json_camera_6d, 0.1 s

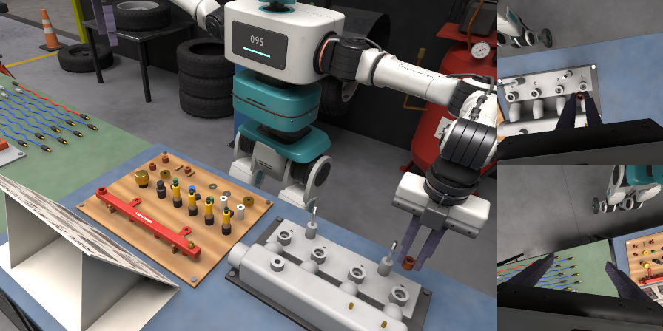R -454 -418 1112, -3 81 59, 54 51 -67, 128. L 304 174 646, -3 80 61, 82 36 -43, 19. Base. Camera 651, 4 -80 -60
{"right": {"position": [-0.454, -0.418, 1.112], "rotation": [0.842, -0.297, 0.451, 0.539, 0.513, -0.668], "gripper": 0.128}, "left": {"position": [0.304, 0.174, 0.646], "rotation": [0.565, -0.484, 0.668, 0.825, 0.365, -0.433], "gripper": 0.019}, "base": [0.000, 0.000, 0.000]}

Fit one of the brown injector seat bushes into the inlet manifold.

{"right": {"position": [-0.454, -0.418, 1.112], "rotation": [0.842, -0.297, 0.451, 0.539, 0.514, -0.668], "gripper": 0.128}, "left": {"position": [0.309, 0.210, 0.663], "rotation": [0.564, -0.479, 0.673, 0.825, 0.358, -0.437], "gripper": 0.000}, "base": [0.000, 0.000, 0.000]}
